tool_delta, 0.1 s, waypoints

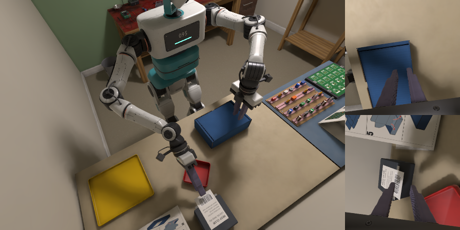R 31 737 166, 37 63 -68, -30 77 56, 38. L 239 688 481, -1 100 -1, 48 0 -88, 22. Base. Camera 824, -8 80 59, 99 10 0

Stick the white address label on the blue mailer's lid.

R499487523500500500480 L500500500 B500500500
